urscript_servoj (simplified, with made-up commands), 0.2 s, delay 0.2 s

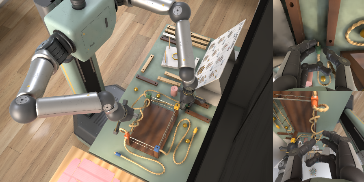R joints 124 56 -124 117 -59 33 -44, 448 -200 229, -13 42 -90, -95 -31 0, 15, tips 0 -16 145, 23 20 147, 0 16 147, -23 -21 97. L joints 96 9 -127 72 -59 16 -114, 595 102 19, -2 3 -100, 1 -100 -3, 21, tips 0 22 145, 23 -15 146, 0 -17 146, -23 22 98. Torso joints 721. Base. Camera 905 -639 1442, -35 39 -85, 81 59 -6
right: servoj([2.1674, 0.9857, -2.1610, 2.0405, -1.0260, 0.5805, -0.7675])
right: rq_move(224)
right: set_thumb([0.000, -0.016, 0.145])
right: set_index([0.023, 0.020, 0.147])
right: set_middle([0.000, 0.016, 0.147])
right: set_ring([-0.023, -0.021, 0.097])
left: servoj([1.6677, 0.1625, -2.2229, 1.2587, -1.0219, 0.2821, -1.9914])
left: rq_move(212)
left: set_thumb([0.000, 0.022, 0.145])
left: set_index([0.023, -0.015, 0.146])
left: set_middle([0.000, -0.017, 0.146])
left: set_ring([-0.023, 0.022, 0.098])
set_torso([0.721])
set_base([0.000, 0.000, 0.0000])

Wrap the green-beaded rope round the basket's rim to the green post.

right: rq_move(225)
right: set_index([0.023, 0.019, 0.147])
right: set_middle([0.000, 0.017, 0.147])
right: set_ring([-0.023, -0.021, 0.098])
left: servoj([1.6666, 0.1624, -2.2241, 1.2588, -1.0222, 0.2814, -1.9913])
left: rq_move(255)
left: set_thumb([0.000, 0.006, 0.143])
left: set_index([0.023, -0.015, 0.147])
left: set_middle([0.000, -0.005, 0.145])
set_base([0.000, 0.000, 0.0005])
